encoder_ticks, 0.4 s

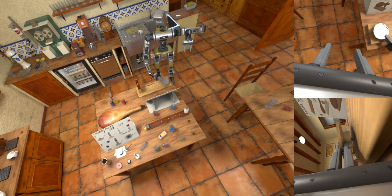R joints 14 19 -21 71 -55 33 -16, 561 -115 63, 71 70 -5, -4 -4 -100, 7. L joints 112 67 -84 123 -91 88 49, 429 248 380, 49 -6 -87, -13 -99 0, 57. Torso joints 484. Base. Camera 1727 -225 1421, -55 -8 -83, 8 99 -14
2211,2264,1811,2853,1420,2422,1867,7,3328,2812,1090,3450,1016,3047,2608,57,484,0,0,2048

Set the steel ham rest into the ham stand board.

2211,2269,1807,2862,1418,2416,1876,22,3328,2813,1090,3451,1016,3048,2609,57,484,0,0,2048
